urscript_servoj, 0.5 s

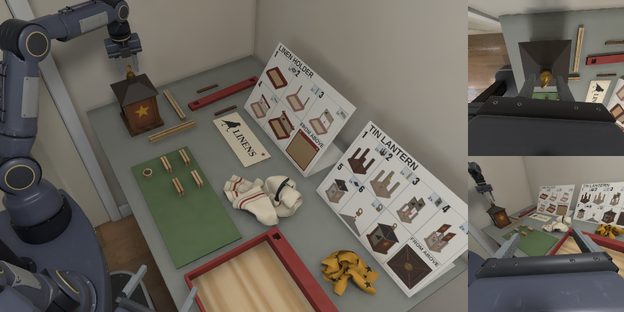R joints 69 -4 0 136 63 86 32, 302 -288 1081, 75 63 -18, 64 -77 -5, 110. L joints 11 27 -25 65 -6 78 -129, 472 499 1052, 0 1 -100, 99 -11 0, 42. Torso joints 515. Base. Camera 278 -626 1860, 31 57 -76, 88 -48 0
servoj([1.2126, -0.0731, -0.0022, 2.3710, 1.1067, 1.4928, 0.5671]) # right
rq_move(0) # right
servoj([0.1949, 0.4765, -0.4415, 1.1410, -0.1082, 1.3662, -2.2460]) # left
rq_move(157) # left
set_torso([0.515])
set_base([0.000, 0.000, 0.0000])

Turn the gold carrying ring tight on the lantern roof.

servoj([1.2127, -0.0694, -0.0022, 2.3714, 1.1066, 1.4913, 0.5634]) # right
servoj([0.0725, 0.5137, -0.6670, 1.1415, 0.0216, 1.3617, -1.2533]) # left
set_torso([0.516])
